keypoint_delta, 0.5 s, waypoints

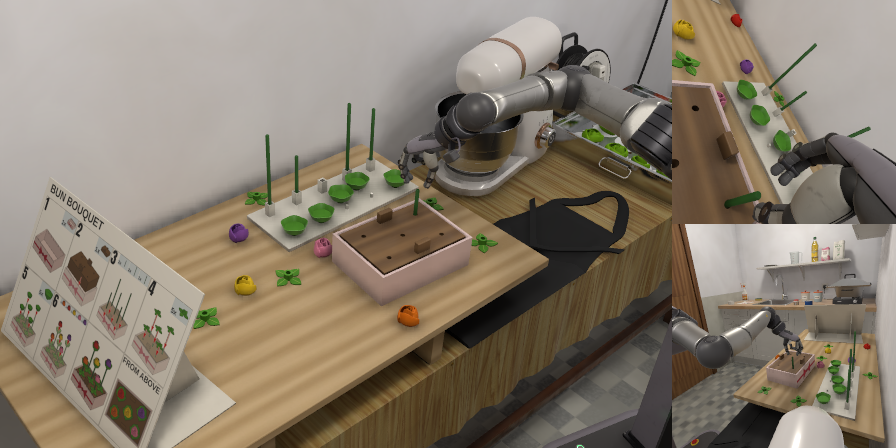R 182 895 1364, 1 100 0, -84 0 54, 28, tips 13 19 105, 20 59 106, 6 59 106, -8 34 54. Base. Camera 1167, 1 59 80, 100 -2 0

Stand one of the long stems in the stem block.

R439422598505501499495501500t500500500i500501500m499500500r500500501 B500500500
